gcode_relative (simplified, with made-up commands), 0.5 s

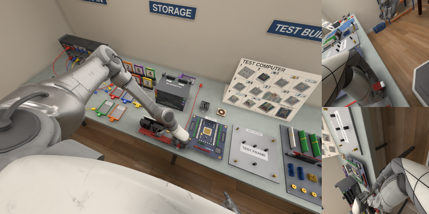R 230 -224 89, 62 71 32, 49 -4 -87, 9, tips 16 33 135, 16 68 135, 7 47 80, -11 44 71. L 391 28 12, -11 0 -99, 3 100 0, 12, tips 15 -30 134, 16 -70 135, 7 -47 81, -11 -44 72. Base. Head 22 55. Camera 119 27 755, 53 22 -82, 38 -93 0

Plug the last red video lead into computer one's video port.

T2 G91 G1 X0.0 Y0.0 Z0.0 A0.0 B0.0 C0.0 S0.0
T2 M100 (thumb) 0.6 -8.8 -0.9
T2 M100 (index) 0.6 9.8 -0.9
T2 M100 (ring) 0.0 0.0 -0.9
